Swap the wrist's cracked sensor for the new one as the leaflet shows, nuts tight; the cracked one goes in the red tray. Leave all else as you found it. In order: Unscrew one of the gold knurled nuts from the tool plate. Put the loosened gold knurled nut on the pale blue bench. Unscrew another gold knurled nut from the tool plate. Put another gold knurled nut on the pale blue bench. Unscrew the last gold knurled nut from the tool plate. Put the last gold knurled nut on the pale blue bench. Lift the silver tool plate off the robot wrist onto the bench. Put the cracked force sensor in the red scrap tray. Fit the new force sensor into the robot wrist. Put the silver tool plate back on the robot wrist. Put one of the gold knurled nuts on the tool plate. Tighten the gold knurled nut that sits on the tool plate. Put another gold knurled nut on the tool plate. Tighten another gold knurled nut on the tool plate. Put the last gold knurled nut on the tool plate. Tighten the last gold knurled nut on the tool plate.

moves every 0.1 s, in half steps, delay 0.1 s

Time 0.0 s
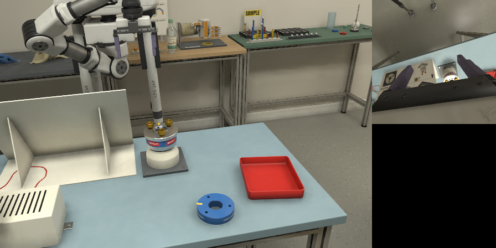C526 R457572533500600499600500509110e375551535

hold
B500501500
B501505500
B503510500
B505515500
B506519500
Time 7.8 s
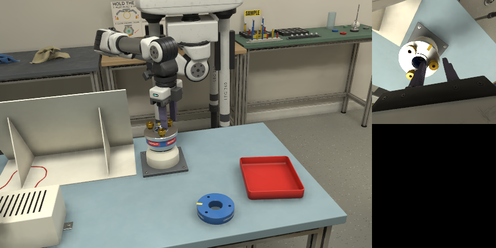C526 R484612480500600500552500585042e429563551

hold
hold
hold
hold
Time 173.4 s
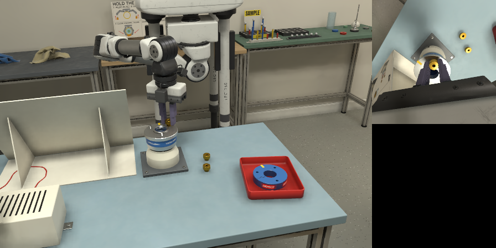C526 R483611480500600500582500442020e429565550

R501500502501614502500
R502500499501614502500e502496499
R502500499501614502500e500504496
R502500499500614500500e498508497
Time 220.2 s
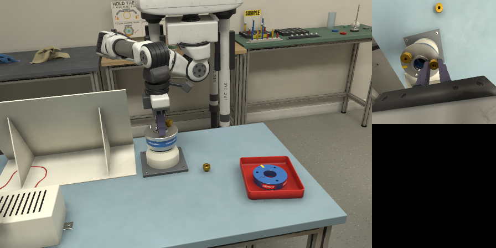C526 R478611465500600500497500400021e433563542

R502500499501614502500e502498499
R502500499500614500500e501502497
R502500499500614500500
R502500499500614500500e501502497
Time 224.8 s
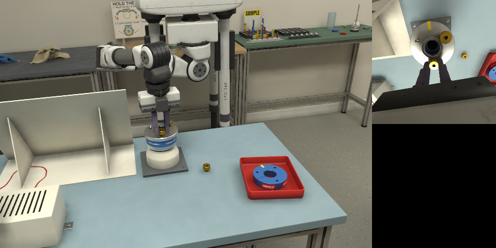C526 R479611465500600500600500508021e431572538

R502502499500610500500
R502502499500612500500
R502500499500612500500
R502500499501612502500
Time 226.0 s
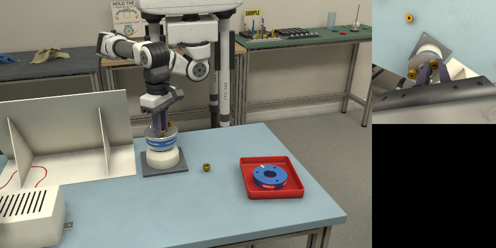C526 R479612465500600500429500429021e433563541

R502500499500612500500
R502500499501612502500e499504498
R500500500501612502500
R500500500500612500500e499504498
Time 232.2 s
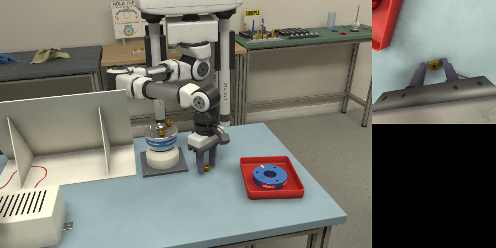C526 R511642459500600500429500430041e443588517

hold
hold
hold
hold
R500492500
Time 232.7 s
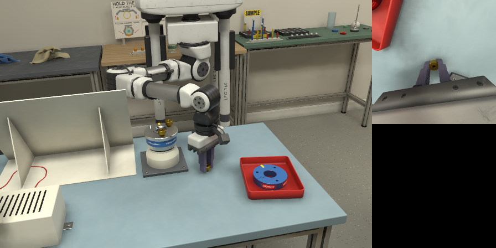C526 R511642459500600500429500430020e443588517

R500482500500496500500
R500464500500482500500
R500446500500464500500
R500424500500446500500
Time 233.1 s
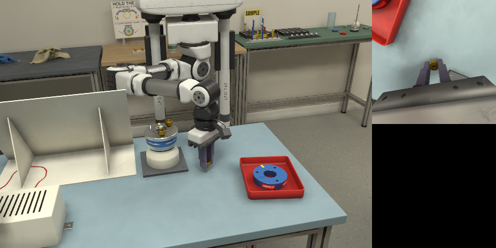C526 R511635459500600500438500421020e443585517

R498408501500434500500e508448505
R489400502500424500500e507440510
R477400508500416500500e500444519
R459412517502410499500e487448535
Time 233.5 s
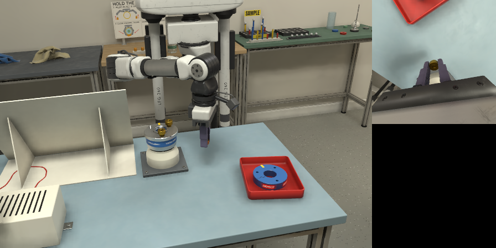C526 R509614460500600499488499401020e444574520

R441426526502408499500e473464546
R422448531502414499500e462478558
R411470536500422500500e455490567
R405488538500430500500e454490575
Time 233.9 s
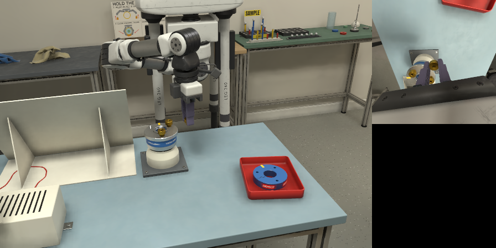C526 R494603467500600500548500412020e437569532

R405496540500434500500e456494579
R406500539501438502500e461492580
R411504536501444502500e469498573
R435520525502458499500e476510551
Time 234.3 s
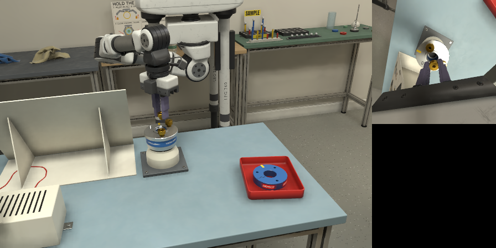C526 R472603476500600500584500446020e428568548

R460534516502474499500
R483526506
hold
hold
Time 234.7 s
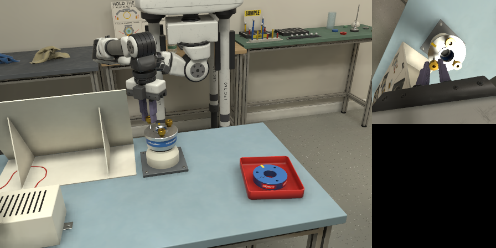C526 R469607477500600500588500452020e426571553

R501504502
R501510502500498500500
R501512502
R500510500
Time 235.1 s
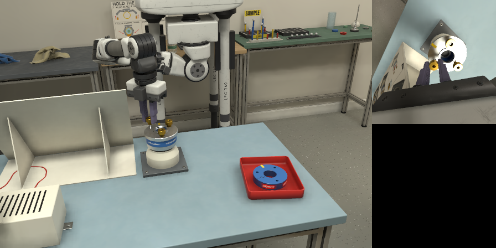C526 R469609478500600500588500453020e425572553

R500510500
R500508500
R500506500
hold
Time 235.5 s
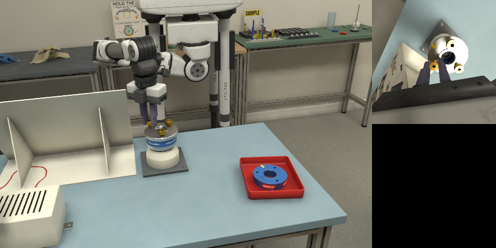C526 R469611478500600500588500453020e425573553

hold
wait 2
R499502498500508500500
R499504498500546500500
R500502500498586501500
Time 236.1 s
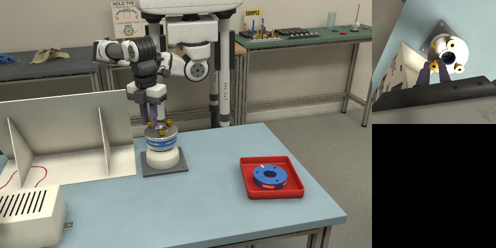C526 R469611477500600500585500448020e425572553

R500500500498606501500
R500500500500608500500
R500500500501610502500
R500502500501610502500e509474506
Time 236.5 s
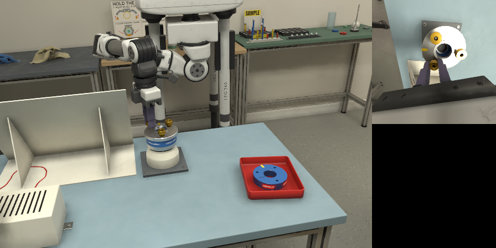C526 R469611477500600500526500404020e427564556

R500500500501610502500e504488502
R500500500501602502511e502496499
R500498500501564502500
R500498500500516500500
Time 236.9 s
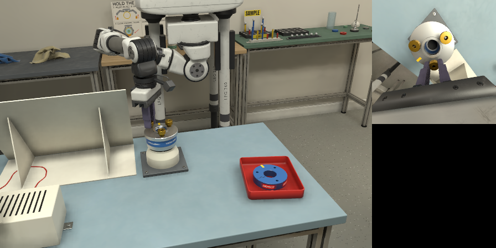C526 R469611477500600500451500413025e427563556

R500498500500458500500
R500500500500414500500
R502500499500390500500
R502500499500386500500
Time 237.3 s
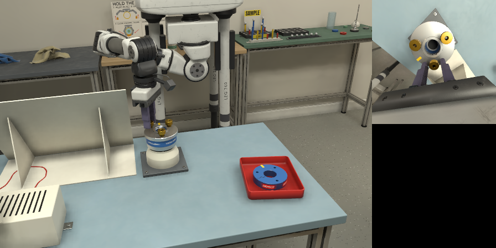C526 R469611477500600500500500400031e426568555

R500500500500386500500e496520491
R498500501500394500478e501502497
R500500500500432500500
R500500500500482500500
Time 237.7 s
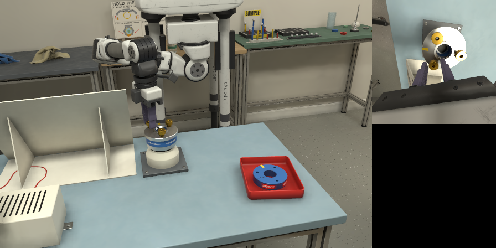C526 R469611477500600500562500422031e425571554

R500500500500542500500
R500500500500588500500
R500500500500610500500
R500500500500614500500
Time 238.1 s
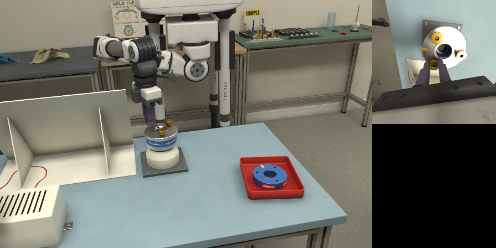C526 R469611477500600500529500404021e426566555

R500500500501614502500e508478505
R500500500501608502511
R500500500500568500500
R500500500500516500500
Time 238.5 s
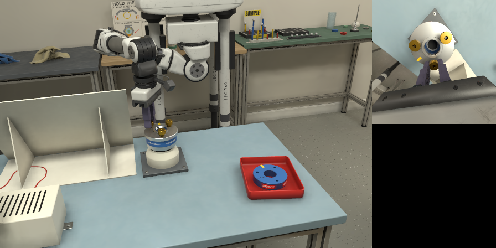C526 R469611477500600500451500413025e428562557

R500500500500456500500
R499500498500412500500
R500500500500392500500
R502500499502386499500
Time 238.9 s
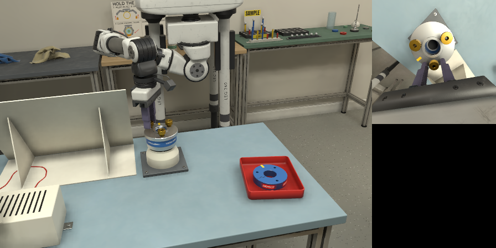C526 R469611477500600500490500401031e426568555

R500500500500386500500
R500502500500394500478e499506498
R500500500500434500500
R500498500500482500500
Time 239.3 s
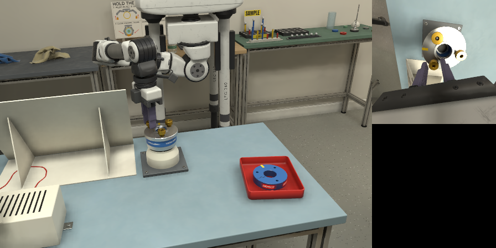C526 R469611477500600500562500422031e425571554

R500500500500542500500
R500500500500588500500
R500500500500610500500e511456514
R500500500501614502500
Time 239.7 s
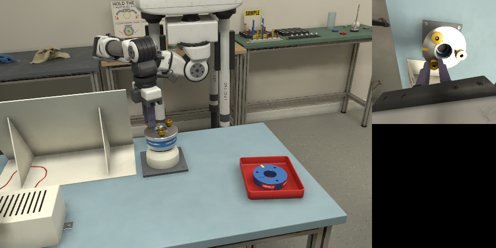C526 R469611477500600500529500404021e427566555

R500500500501614502500e506480506
R500500500500606500510e503494501
R500500500500568500500
R502500499500518500500
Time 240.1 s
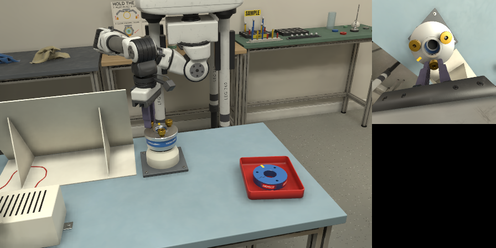C526 R469611477500600500454500411023e428562557

R500500500500458500500
R500500500500412500500
R500502500500390500500
R502502499500386500500
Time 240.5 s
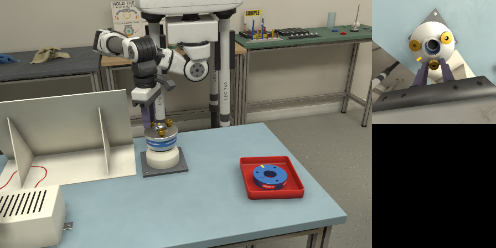C526 R469611477500600500489500401031e426568555

R500500500500386500500
R500500500502386499500e498510497
R500500500502386499500e500500500
R500500500500394500478e503486505
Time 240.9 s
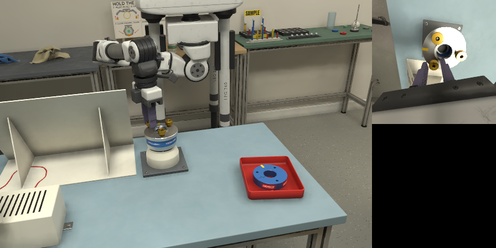C526 R469611477500600500566500425031e425572553

R500500500500432500500e503484505
hold
hold
hold
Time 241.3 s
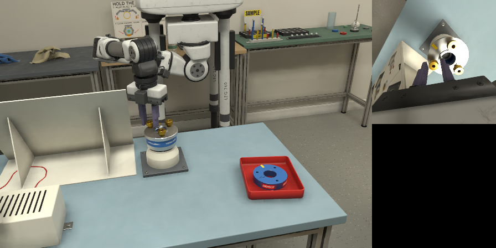C526 R469611477500600500590501457031e426570554

hold
hold
hold
hold
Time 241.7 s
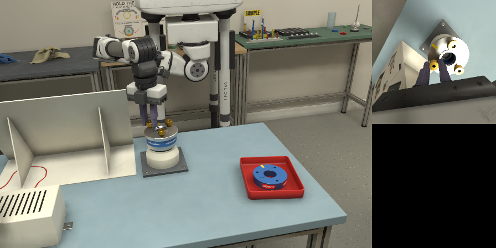C526 R469611477500600500590501457021e426570554

R500500500500546500500
R500500500500590500500
R500500500500612500500e513456516
R500500500500614500500e508472509
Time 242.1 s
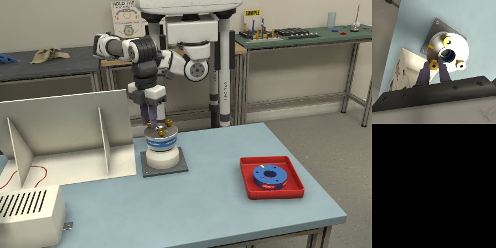C526 R469611477500600500565500424021e427564556

R500500500498614501500e505488504
R500500500499614503500e500502500
R500500500501614502500e502498499
R500500500500606500510e502496499
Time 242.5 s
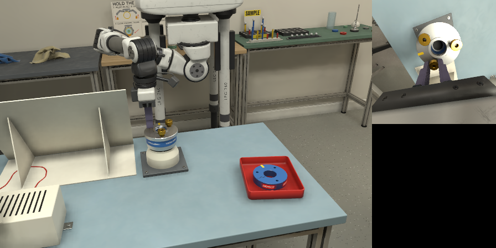C526 R469611477500600500487500401021e427563556

R500500500500566500500
R500500500500518500500
R502500499500458500500
R502500499500412500500
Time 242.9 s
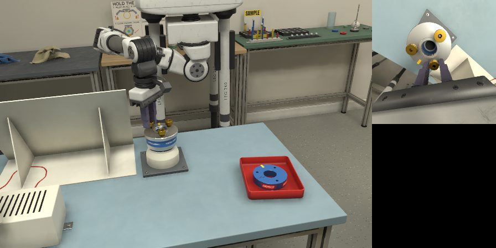C526 R469611477500600500454500411031e427564556

R499500498500390500500
R500500500500386500500
R500500500500386500500e495524492
R500500500500386500500e500506496
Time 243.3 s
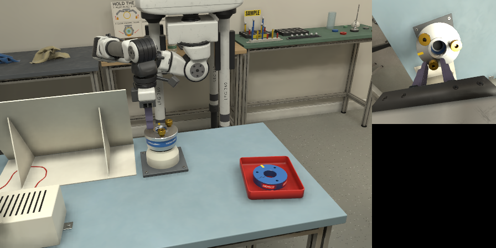C526 R469611477500600500531500405031e425571553

R500500500500386500500e501502497
R500500500502394499478e501494502
R500500500502432499500
R500500500500484500500
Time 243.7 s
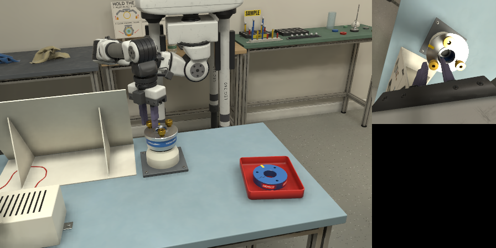C526 R469611477500600500590500456030e425571553

R500500500500542500500
R500500500500588500500
R500500500499610503500e513454516
R500500500501614502500
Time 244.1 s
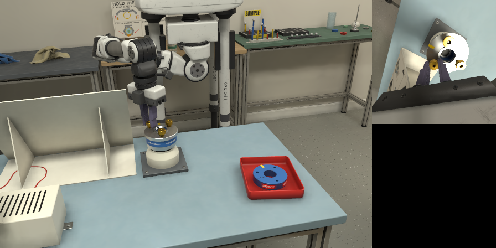C526 R469611477500600500565500424020e427565555

R500500500500614500500e506480506
R502500499501614502500e500498500
R502500499501614502500e498508497
R502500499501606502511
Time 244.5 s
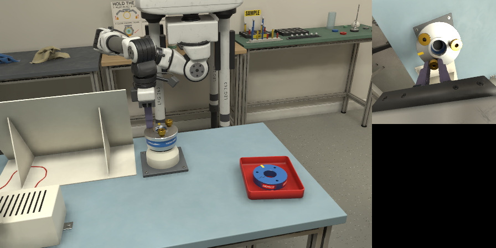C526 R469611477500600500478500403020e427563556

R502500499500568500500
R502500499500518500500
R502500499500458500500
R500500500500412500500
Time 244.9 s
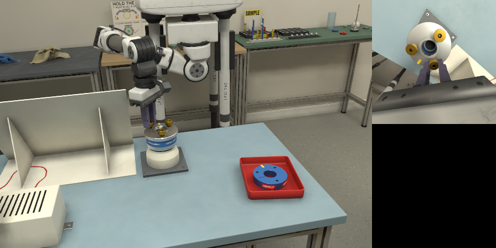C526 R469611477500600500454500411031e428563556

R500500500500390500500
R500500500500386500500
R500502500500386500500
R500502500500386500500e498510497
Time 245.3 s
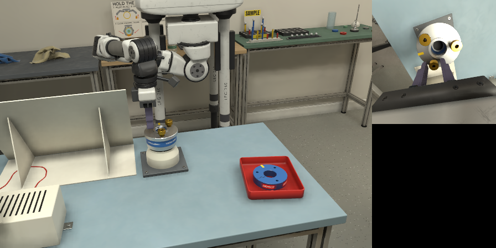C526 R469611477500600500531500405031e425572553

R500500500500386500500e499504498
R500498500502394499478e499502498
R500500500502432499500
R500500500500482500500e502490503
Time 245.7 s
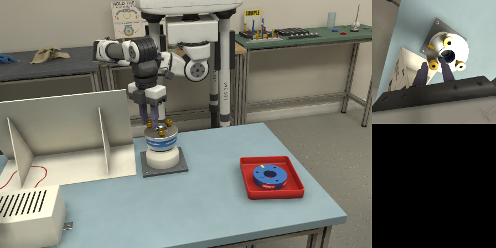C526 R469611477500600500588500453031e425572553

R500500500500542500500
R500500500500588500500
R500500500500610500500
R500500500500614500500
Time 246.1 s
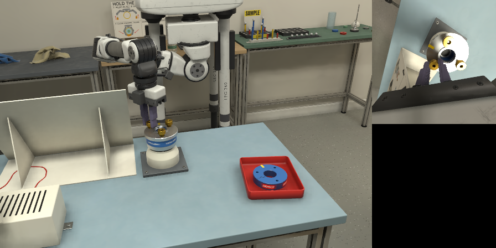C526 R469611477500600500565500424021e426567555

R500500500501614502500e507476507
R500500500501614502500e506486501
R502500499501614502500e502498499
R502500499501606502510e501500497
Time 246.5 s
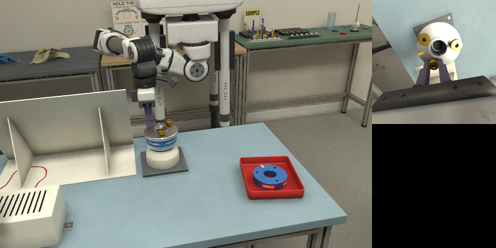C526 R469611477500600500488500401021e427563556

R502500499501568502500
R502500499500518500500
R502500499500458500500
R502500499500412500500
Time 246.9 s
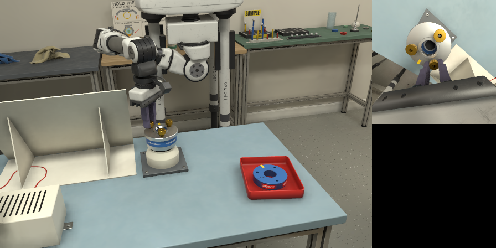C526 R469611477500600500454500411024e427564556

R500500500500390500500
R498500501500384500500
R500500500500384500500e496520493
R500500500502386499500e499504498
